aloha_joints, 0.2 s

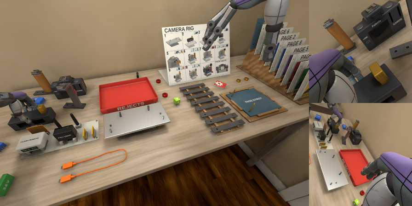R joints 127 79 -52 117 111 -91 5, 394 -274 330, 0 0 -100, 76 64 0, 96, tips 15 -12 123, 21 106 124, 4 106 125, -13 107 122. L joints 88 47 -47 74 54 -65 17, 666 337 48, -1 0 -100, -100 1 1, 47, tips 16 -16 125, 22 -78 125, 4 -78 125, -12 -77 121. Torso joints 370. Base. Head -18 43. Camera 183 -25 435, 70 -23 -68, -31 -95 0
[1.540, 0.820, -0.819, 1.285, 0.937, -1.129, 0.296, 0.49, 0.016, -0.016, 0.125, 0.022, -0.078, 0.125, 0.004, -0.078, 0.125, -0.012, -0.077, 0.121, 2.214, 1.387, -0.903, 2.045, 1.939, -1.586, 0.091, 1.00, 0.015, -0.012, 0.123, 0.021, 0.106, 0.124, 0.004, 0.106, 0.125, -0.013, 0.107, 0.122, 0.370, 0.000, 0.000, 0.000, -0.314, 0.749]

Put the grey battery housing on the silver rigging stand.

[1.568, 0.860, -0.813, 1.356, 0.958, -1.188, 0.322, 0.34, 0.020, -0.064, 0.105, 0.021, -0.048, 0.117, 0.004, -0.061, 0.121, -0.012, -0.070, 0.120, 2.212, 1.391, -0.903, 2.048, 1.940, -1.584, 0.090, 1.00, 0.015, -0.012, 0.123, 0.021, 0.106, 0.124, 0.004, 0.106, 0.125, -0.013, 0.107, 0.122, 0.371, 0.000, 0.000, 0.000, -0.313, 0.749]
